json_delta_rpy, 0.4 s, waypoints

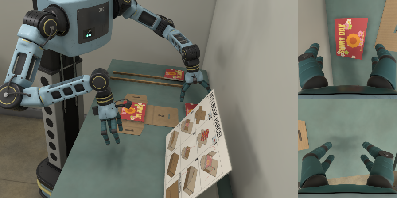R 418 -242 108, 32 -1 -95, 48 -86 16, 71, tips 19 -44 131, 19 43 131, -19 43 131, -19 -43 131. L 544 247 90, 31 1 -95, -84 -46 -28, 112, tips 19 72 127, 19 -72 127, -19 -72 127, -19 73 127. Base. Camera 903 -905 801, -40 74 -54, 85 52 9

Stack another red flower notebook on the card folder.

{"right": {"position": {"x": 0.4, "y": 0.0, "z": -0.2}, "grip": 0.64, "thumb": {"thumb_x": 0.0, "thumb_y": 0.0, "thumb_z": 0.3}, "index": {"index_x": 0.0, "index_y": 0.1, "index_z": -0.1}, "middle": {"middle_x": 0.0, "middle_y": 0.1, "middle_z": -0.1}, "ring": {"ring_x": 0.0, "ring_y": 0.2, "ring_z": -0.4}}, "left": {"position": {"x": 20.5, "y": -4.6, "z": -71.5}, "rotation": {"roll": -0.4, "pitch": 18.1, "yaw": -0.2}, "index": {"index_x": 0.0, "index_y": -0.1, "index_z": -0.1}, "middle": {"middle_x": 0.0, "middle_y": -0.1, "middle_z": -0.1}, "ring": {"ring_x": 0.0, "ring_y": 0.1, "ring_z": -0.1}}, "base": {"forward": 0.1, "left": 0.0, "turn_left": 0.0}}
